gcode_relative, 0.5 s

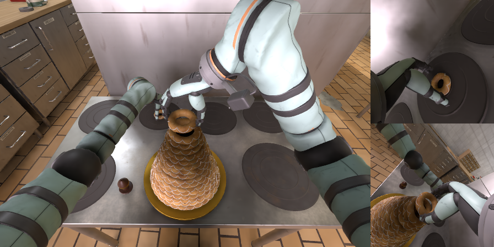R 454 3 270, 1 1 -100, 34 94 1, 55, tips 12 8 105, 18 77 106, 4 76 105. L 747 114 29, 2 0 -100, -99 16 -2, 78, tips 13 6 105, 18 -85 106, 3 -85 105. Base. Head 0 33. Camera 205 0 516, 69 0 -72, 0 -100 0

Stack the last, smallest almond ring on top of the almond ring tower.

T1 G91 G1 X1.1 Y-0.9 Z-0.6 A0.0 B0.0 C0.0 S40.2
